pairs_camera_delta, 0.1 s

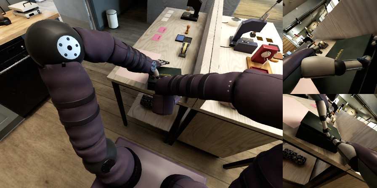R 140 61 681, 8 50 86, 53 -75 39, 31, tips 61 119 82, 27 159 110, 4 171 116, -18 161 111, -41 136 96. L 96 -116 789, 18 43 88, -67 71 -21, 114, tips 113 -12 98, 27 -159 110, 4 -161 126, -16 -146 124, -36 -127 106. Camera 1488, 0 -60 -80

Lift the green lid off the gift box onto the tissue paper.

R: position x=+0 y=+4 z=-2 rotation rx=-0.3 ry=-0.2 rz=+0.2 grip=-2 thumb thumb_x=+0 thumb_y=+0 thumb_z=+1 index index_x=+0 index_y=+0 index_z=+0 middle middle_x=-1 middle_y=-3 middle_z=+3 ring ring_x=+0 ring_y=+0 ring_z=+0 | L: position x=+1 y=-2 z=+8 thumb thumb_x=+0 thumb_y=+0 thumb_z=+0 middle middle_x=+0 middle_y=+1 middle_z=+0 ring ring_x=+0 ring_y=+0 ring_z=+0 little little_x=+0 little_y=-1 little_z=-1
